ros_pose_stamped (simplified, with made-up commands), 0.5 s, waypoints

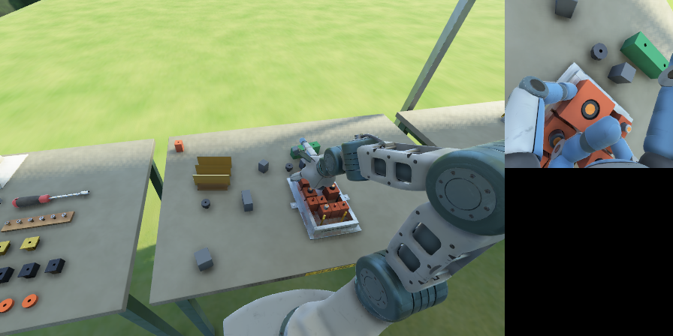R 502 -148 63, 54 -3 -84, -2 -100 2, 54, tips 0 -35 157, 129 0 134, 0 38 159, 24 0 99. Base. Camera 19 147 652, 69 -14 -71, -20 -98 0
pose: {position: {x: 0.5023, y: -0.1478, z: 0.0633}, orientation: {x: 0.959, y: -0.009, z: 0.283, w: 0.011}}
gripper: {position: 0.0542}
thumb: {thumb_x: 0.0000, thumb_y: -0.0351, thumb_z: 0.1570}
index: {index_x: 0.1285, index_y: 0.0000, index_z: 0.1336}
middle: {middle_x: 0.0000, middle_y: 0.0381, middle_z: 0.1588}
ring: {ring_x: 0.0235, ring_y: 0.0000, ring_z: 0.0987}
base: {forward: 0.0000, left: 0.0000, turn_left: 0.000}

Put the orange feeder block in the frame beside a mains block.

pose: {position: {x: 0.5024, y: -0.1475, z: 0.0628}, orientation: {x: 0.959, y: -0.009, z: 0.284, w: 0.011}}
gripper: {position: 0.0793}
thumb: {thumb_x: 0.0000, thumb_y: -0.0523, thumb_z: 0.1569}
index: {index_x: 0.1279, index_y: 0.0000, index_z: 0.1332}
middle: {middle_x: 0.0000, middle_y: 0.0471, middle_z: 0.1588}
ring: {ring_x: 0.0235, ring_y: 0.0000, ring_z: 0.0985}
